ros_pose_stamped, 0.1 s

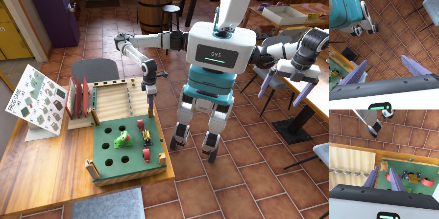R 345 -285 182, 1 -2 -100, 83 56 0, 42. L 319 304 419, 0 0 -100, 0 100 0, 128. Base. Camera 1022 46 939, -65 -23 -73, -36 93 2
right_pose: {position: {x: 0.3451, y: -0.2855, z: 0.1820}, orientation: {x: 0.469, y: 0.883, z: -0.005, w: 0.009}}
right_gripper: {position: 0.0418}
left_pose: {position: {x: 0.3188, y: 0.3037, z: 0.4185}, orientation: {x: 0.000, y: 1.000, z: 0.000, w: 0.000}}
left_gripper: {position: 0.1280}
base: {forward: 0.0000, left: 0.0000, turn_left: 0.000}

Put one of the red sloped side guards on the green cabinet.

right_pose: {position: {x: 0.3450, y: -0.2854, z: 0.1817}, orientation: {x: 0.469, y: 0.883, z: -0.005, w: 0.009}}
left_pose: {position: {x: 0.3186, y: 0.3039, z: 0.4187}, orientation: {x: 0.000, y: 1.000, z: 0.000, w: 0.000}}
base: {forward: 0.0006, left: 0.0000, turn_left: -0.003}
